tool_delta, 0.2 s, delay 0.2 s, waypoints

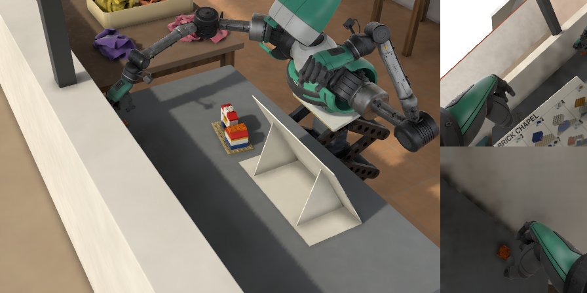R -363 1146 1600, 1 100 0, -83 1 -56, 26, tips 16 19 107, 16 76 107, 7 44 74, -10 41 66, -21 39 60. L 251 786 1237, -34 93 -10, 90 35 27, 24, tips 15 -20 124, 15 -74 125, 6 -43 74, -10 -40 66, -21 -39 60. Base. Camera 1189, 0 63 78, 100 0 0

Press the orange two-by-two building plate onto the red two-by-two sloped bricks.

R500500525500501499501t500500500i500501500m500500500r500500499l499500500 L499499500500500500501t500501500i500500500m500500500r500500500l501500499 B500500500
